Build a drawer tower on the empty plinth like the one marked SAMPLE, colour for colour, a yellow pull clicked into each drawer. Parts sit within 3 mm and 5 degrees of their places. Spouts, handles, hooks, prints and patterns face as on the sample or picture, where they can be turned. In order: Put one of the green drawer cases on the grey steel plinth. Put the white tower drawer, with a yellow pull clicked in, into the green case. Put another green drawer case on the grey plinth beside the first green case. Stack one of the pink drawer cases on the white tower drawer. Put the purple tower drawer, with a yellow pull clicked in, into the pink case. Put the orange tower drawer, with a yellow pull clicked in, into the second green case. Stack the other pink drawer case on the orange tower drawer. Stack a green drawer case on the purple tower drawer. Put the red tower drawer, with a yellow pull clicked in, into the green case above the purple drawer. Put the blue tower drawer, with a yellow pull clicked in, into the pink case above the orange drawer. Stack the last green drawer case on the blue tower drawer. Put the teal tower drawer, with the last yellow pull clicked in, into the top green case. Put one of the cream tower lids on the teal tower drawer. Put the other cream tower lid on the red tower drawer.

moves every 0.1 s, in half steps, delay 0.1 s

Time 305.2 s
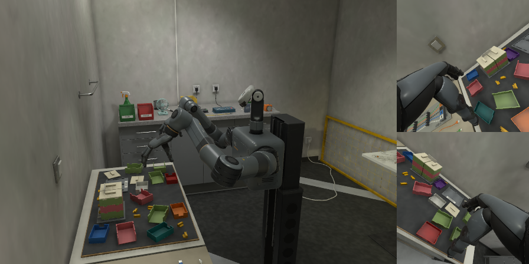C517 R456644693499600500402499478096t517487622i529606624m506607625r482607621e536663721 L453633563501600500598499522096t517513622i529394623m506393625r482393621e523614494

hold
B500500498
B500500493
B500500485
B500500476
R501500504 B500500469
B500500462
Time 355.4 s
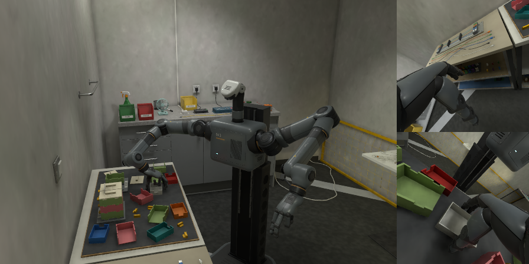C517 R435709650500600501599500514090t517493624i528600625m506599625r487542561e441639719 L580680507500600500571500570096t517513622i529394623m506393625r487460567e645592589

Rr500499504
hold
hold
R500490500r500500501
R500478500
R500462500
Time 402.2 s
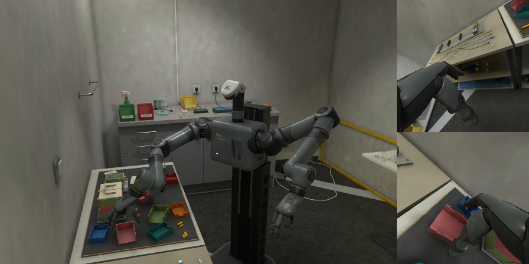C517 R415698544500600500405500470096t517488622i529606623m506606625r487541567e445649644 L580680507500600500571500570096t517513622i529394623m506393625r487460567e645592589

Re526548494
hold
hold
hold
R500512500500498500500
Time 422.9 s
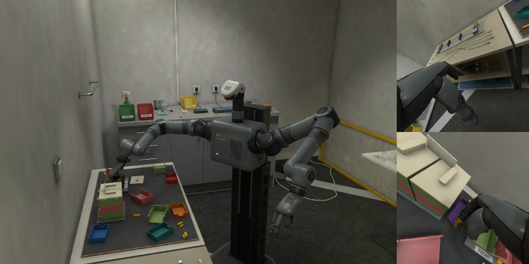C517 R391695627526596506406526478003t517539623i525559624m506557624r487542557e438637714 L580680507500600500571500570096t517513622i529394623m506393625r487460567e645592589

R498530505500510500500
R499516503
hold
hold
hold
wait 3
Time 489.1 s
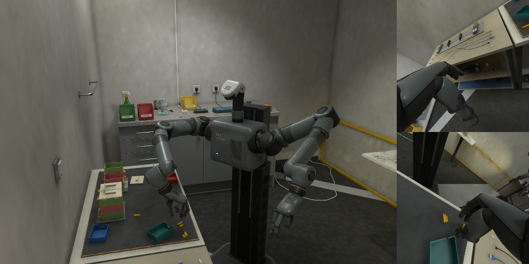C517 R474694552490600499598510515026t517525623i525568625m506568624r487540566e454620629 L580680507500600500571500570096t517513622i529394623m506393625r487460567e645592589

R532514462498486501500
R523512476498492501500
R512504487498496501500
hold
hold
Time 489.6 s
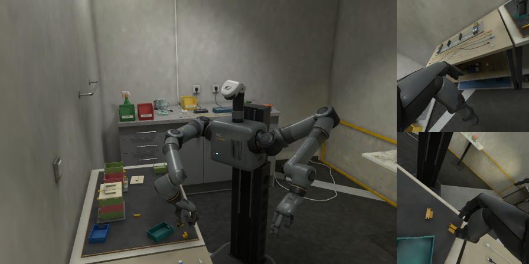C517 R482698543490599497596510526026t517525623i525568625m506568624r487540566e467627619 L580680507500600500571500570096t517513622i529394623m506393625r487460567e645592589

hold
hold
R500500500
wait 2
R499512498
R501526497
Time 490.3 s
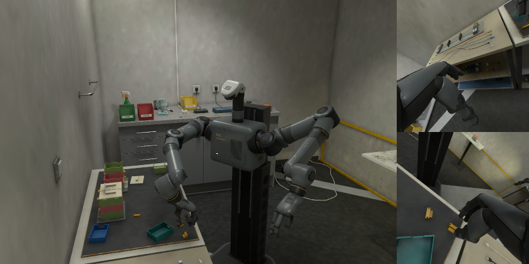C517 R482698543490599497596511526026t517525623i525568625m506568624r487540566e467627619 L580680507500600500571500570096t517513622i529394623m506393625r487460567e645592589

R503538497
R501544497
R499540498e520520490
R500536500t500503500i500497500m500498500
R500526500500500500500t500505500i500495500m500496500
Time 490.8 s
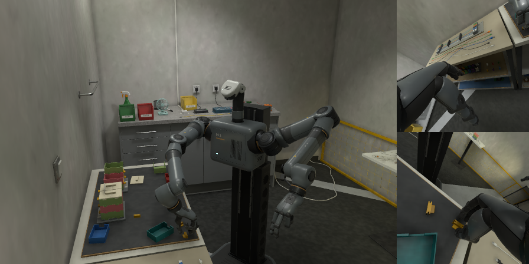C517 R482708542490599497596510526026t517525623i525568625m506568624r487540566e471633617 L580680507500600500571500570096t517513622i529394623m506393625r487460567e645592589

R500518500m500495500
R500508500t500504500i500495500m500495500
Rt500504500i500495500m500495500
Rt500504500i500495500m500495500
Rt500504500i499494500m500495500
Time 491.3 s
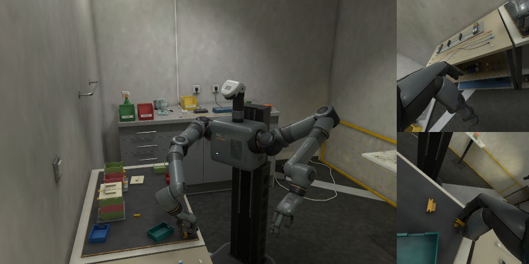C517 R483711542490599497596510527013t517532623i525561625m506561624r487540566e473635616 L580680507500600500571500570096t517513622i529394623m506393625r487460567e645592589

Rt500504500i499494500m500495500
Rt500505500i499493500m500501500
Rt500501500m500499500
Rt501512496i499492497m500494497r500500499
Rt503524490i499486493m500488494r500500497
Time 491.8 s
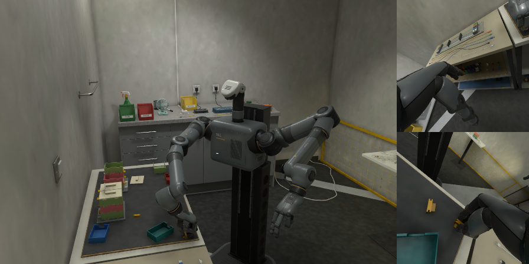C517 R483711542490599497596510526006t517534624i524557626m506558625r487540566e473635616 L580680507500600500571500570096t517513622i529394623m506393625r487460567e645592589

Rt505533484i499483491m500485492
R500502500r500500497
Rt505533484i499484493m500485493r500500497
R500500500
R500490500r500500497
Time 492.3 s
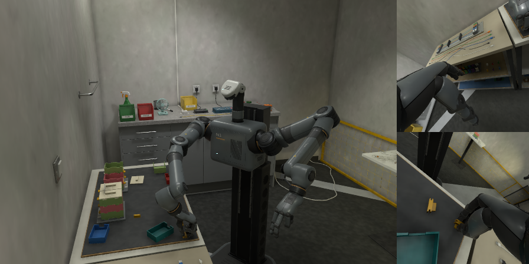C517 R482711542490599497596511526003t516536623i524555624m506556624r487540562e473635616 L580680507500600500571500570096t517513622i529394623m506393625r487460567e645592589

R500476500
R500456504t506533484r500501497
R500442511500504500500
R496440529500512500500e436442535
R494450550500518500500r500501498
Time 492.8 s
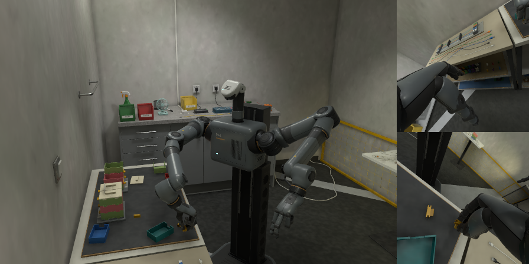C517 R483701544490599497596511524003t516536623i524555624m506556624r487541558e467630619 L580680507500600500571500570096t517513622i529394623m506393625r487460567e645592589

R491462570501526502500
R491474581501530502500
R494484588500532500500e433444588
R494492590502532499500e448446587
R493500586502532499500e459456582
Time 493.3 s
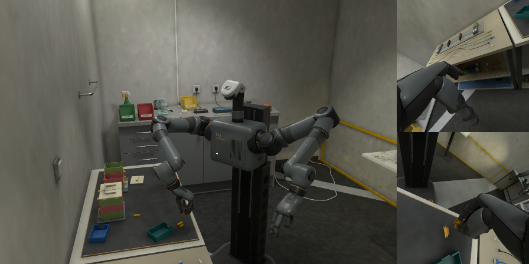C517 R480693564488599499599512498003t516536623i524555624m506556624r486542556e447613639 L580680507500600500571500570096t517513622i529394623m506393625r487460567e645592589

R493506582502530499500e468464579
R494510573502526499500
R495510558501522502500
R497512542501516502500
R498512529502510499500
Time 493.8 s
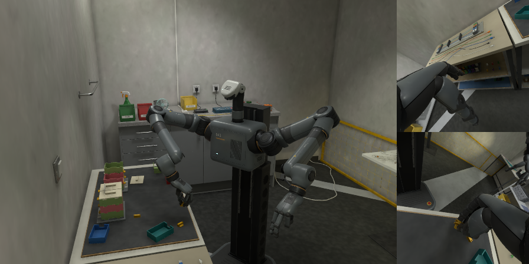C517 R478695583488599503596513474003t516536623i524555624m506556624r486542556e439604658 L580680507500600500571500570096t517513622i529394623m506393625r487460567e645592589

R499508515502504499500t507533483r500501500
hold
hold
hold
B500500498
B500500492
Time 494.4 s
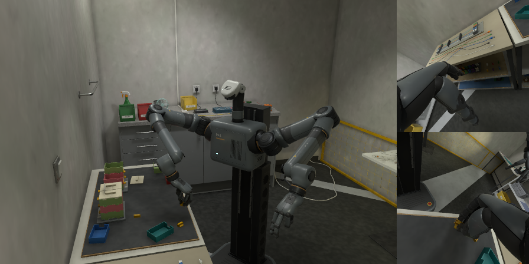C517 R478696586488599504595513471003t516536623i524555625m506556624r486543556e438603661 L580680507500600500571500570096t517513622i529394623m506393625r487460567e645592589

B500500482
B500500470
R496500501 L496498501500502500500 B500500461
B500500453
L498500501 B500500447
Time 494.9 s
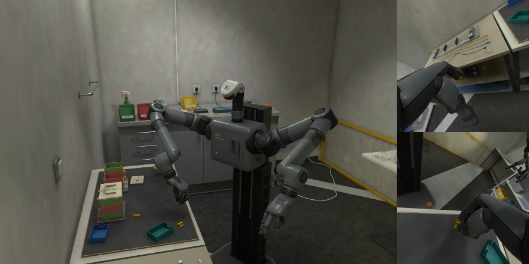C517 R473696592488599505593513464003t516536623i524555625m506556624r486543556e439603671 L568680506500600500577500564096t517513622i529394623m506393625r487460567e639592583

R501500502500502500500 B500500440
R501500502 L498500501 B500500433
B500500427
B500500423
B500500420
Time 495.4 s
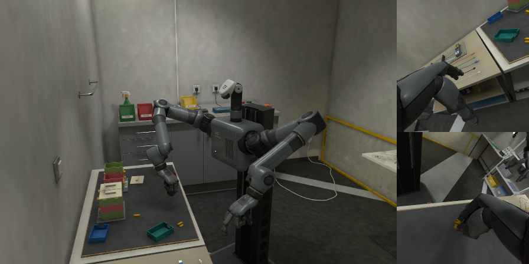C517 R459697614490599508581513443003t516536623i524555625m506556624r486543556e443603698 L532680508500600500589500545096t517513622i529394623m506393625r487460567e618592566

B500500417
B500500416
B500500416
B500500417
R501500502 B500500420
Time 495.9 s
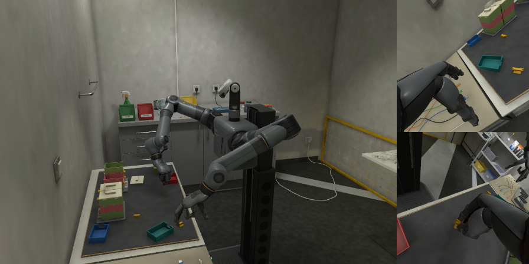C517 R448697646493599510561513422003t516536623i524555625m506556624r486543556e459603731 L486680524500600500599500516096t517513622i529394623m506393625r487460567e587592553

B500500425
Rt508533484 B500500428
B500500434
B500500441
B500500449
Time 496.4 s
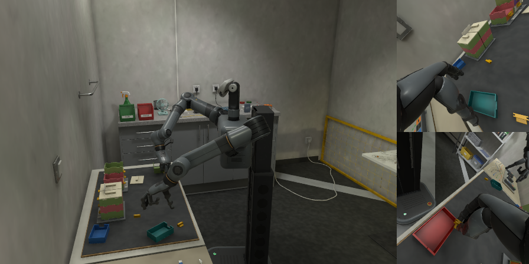C517 R448697678496599512537513408003t517535623i524555625m506555624r486543556e482603757 L451680550500600500599500488096t517513622i529394623m506393625r487460567e555592550

R499498498 B500500457
L501500497 B500500465
B500500474
R501500497 L501500497 B500500483
L503500497
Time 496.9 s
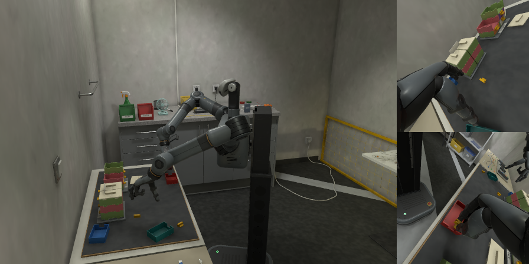C517 R451696695498599512522513403003t518535623i524555625m506555624r486543556e497603767 L435680567500600500596500473096t517513622i529394623m506393625r487460567e538592552

R499500498
R499500498
hold
hold
hold
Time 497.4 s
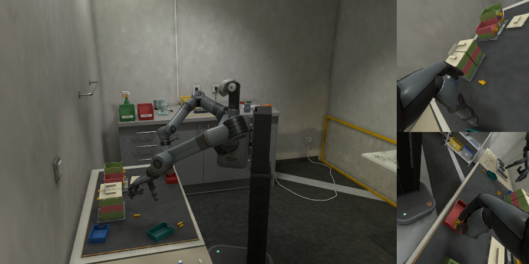C517 R451696695498599513521513403003t518535623i524555625m506555624r486543556e498603768 L434680568500600500596500472096t517513622i529394623m506393625r487460567e537592552

R501508502t506534483m500487493
R501516502
R501520502
R501518502
R501510502
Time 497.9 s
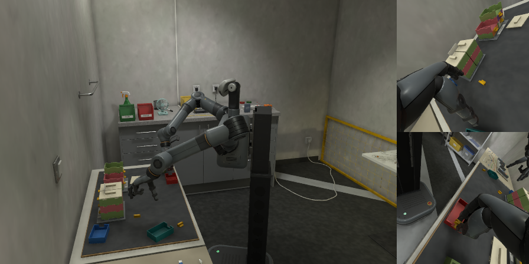C517 R451699696498599513521513403003t517535623i524555625m506555624r486543556e497604768 L434680568500600500596500472096t517513622i529394623m506393625r487460567e537592552

hold
hold
hold
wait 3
R501506502500498500500
R501512502502496499500
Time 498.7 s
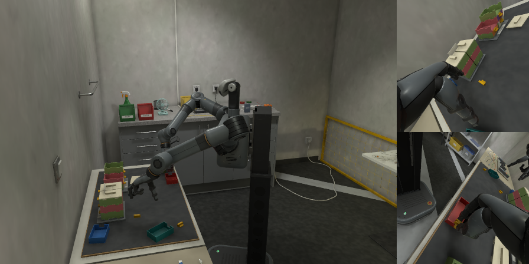C517 R452701696498599512522513403003t517535623i524555625m506555624r486543556e497605768 L434680568500600500596500472096t517513622i529394623m506393625r487460567e537592552

R500512500
R497508499
R497506499
R499506498
R499506498
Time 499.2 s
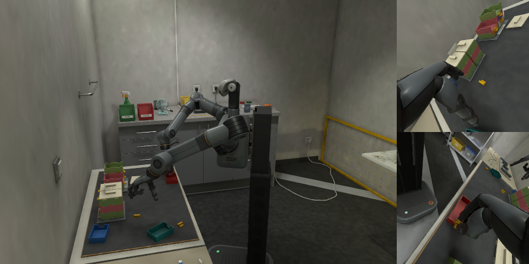C517 R451703696498599513523513404003t517535623i524555625m506555624r486543556e495607767 L434680568500600500596500472096t517513622i529394623m506393625r487460567e537592552

R499506498
R500506500
R503506501
R503504501
hold
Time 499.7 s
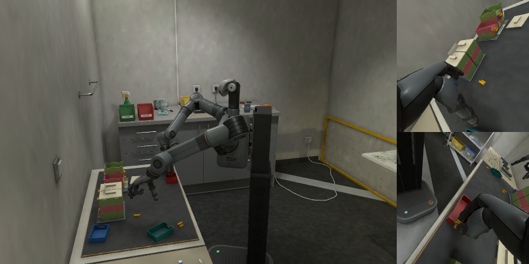C517 R451705696498599513523513404003t517535623i524555625m506555624r486543556e495607767 L434680568500600500596500472096t517513622i529394623m506393625r487460567e537592552

hold
R500506500t505534483i499485494m500488494
R500510500
R500512500
R500510500e496500495
R500510500e495498493
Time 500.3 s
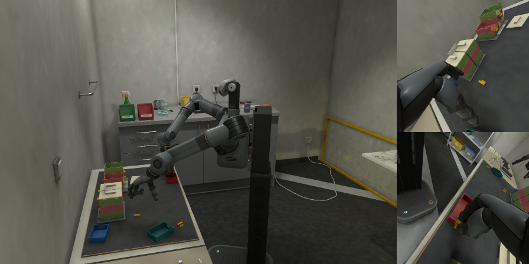C517 R451707696498599513523513404003t517536623i524555625m506555624r486543556e494609767 L434680568500600500596500472096t517513622i529394623m506393625r487460567e537592552

R500512500
hold
hold
R500510500
hold
R500508500
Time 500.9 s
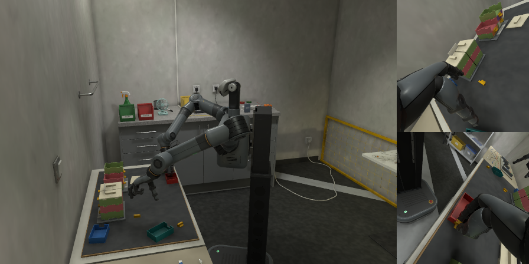C517 R451707696497599514523514404003t517536623i524555625m506555624r486543556e494608766 L434680568500600500596500472096t517513622i529394623m506393625r487460567e537592552

R500496500
R500480500
R497456499
R493438498500504500500
R481434495500512500500e513468499
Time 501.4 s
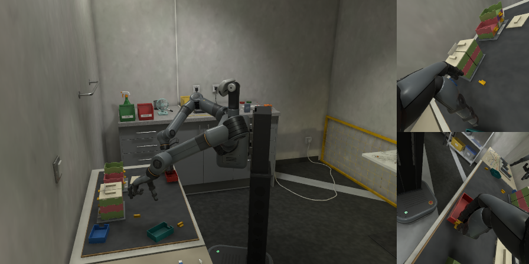C517 R451701696498599513523513404003t516536623i524555625m506556624r486543556e495606767 L434680568500600500596500472096t517513622i529394623m506393625r487460567e537592552

R469438491499522498500e508468493
R454446488499530496500e499478487
R448456488499532496500e493484483
R446462487497534499500e493484481
R446466487497536499500e492484479
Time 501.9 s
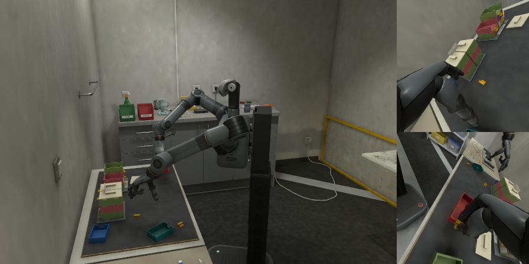C517 R441687693503599512500512401003t516536623i524555625m506556624r486543556e496600765 L434680568500600500596500472096t517513622i529394623m506393625r487460567e537592552

R445466485497538499500
R446468487497538499500
R446470487497536499500
R444470488497536499500
R444470488497536499500e490480468
